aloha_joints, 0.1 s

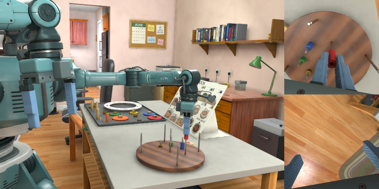R joints 140 51 -109 118 -60 92 -117, 363 -199 283, 12 0 -99, 0 100 0, 110. L joints 89 44 -83 70 -93 96 31, 563 313 121, 0 0 -100, 7 -100 0, 14. Torso joints 322. Base. Camera 718 -620 424, -34 92 -17, 94 35 3
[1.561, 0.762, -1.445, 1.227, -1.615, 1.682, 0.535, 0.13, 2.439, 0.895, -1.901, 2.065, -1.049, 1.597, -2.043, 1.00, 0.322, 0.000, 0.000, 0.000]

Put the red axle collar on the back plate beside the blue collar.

[1.550, 0.764, -1.447, 1.230, -1.619, 1.670, 0.536, 0.00, 2.439, 0.895, -1.901, 2.064, -1.049, 1.597, -2.043, 1.00, 0.322, 0.000, 0.000, 0.000]
